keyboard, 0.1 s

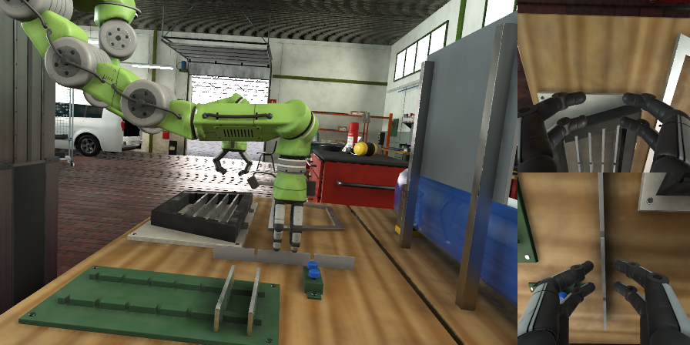R 76 239 782, 0 100 0, 3 0 100, 27, tips 18 -22 147, 18 22 146, -18 22 146, -18 -22 147. L -84 187 1388, 0 100 0, 100 0 -7, 46, tips 18 31 131, 18 -31 131, -18 -31 131, -18 31 131. Base. Camera 288, 1 12 99, 100 -8 0

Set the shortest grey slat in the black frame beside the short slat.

R> f2 x8 thumb 0 2 0 index 0 -2 0 middle 0 -3 0 ring 0 2 0 L> x1
